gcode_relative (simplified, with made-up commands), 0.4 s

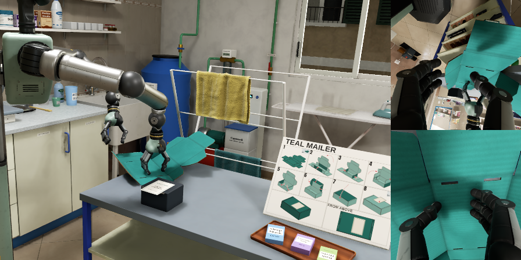R 548 -198 20, -1 0 -100, -100 1 1, 56, tips 0 -38 145, 23 36 146, 0 36 146, -23 36 146. L 433 78 88, -9 -57 -82, 99 0 -11, 55, tips 0 37 145, 23 -36 147, 0 -36 146, -23 -35 146. Base. Camera -34 -1772 639, 43 87 -25, 90 -43 5

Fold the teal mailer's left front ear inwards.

T1 G91 G1 X0.0 Y0.0 Z0.0 A0.0 B0.0 C0.0 S55.5
T1 M100 (middle) 0.0 0.0 1.0
T2 G91 G1 X-59.4 Y5.7 Z-12.8 A0.1 B-2.3 C0.2 S56.2
